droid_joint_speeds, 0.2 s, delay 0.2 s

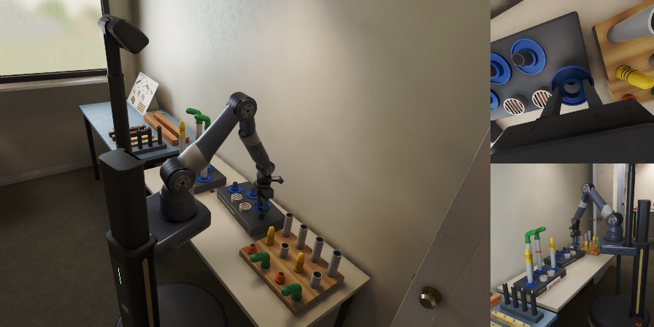R joints 21 51 97 0 29 -2, 456 -153 146, 4 -1 -100, -34 -94 0, 42. Torso joints 585. Base. Camera -616 -822 1085, 70 52 -49, 63 -77 8

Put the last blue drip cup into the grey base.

[-0.02, 0.07, -0.12, 0.00, 0.05, 0.02, 0.69, 0.000, 0.000, 0.000, 0.00]
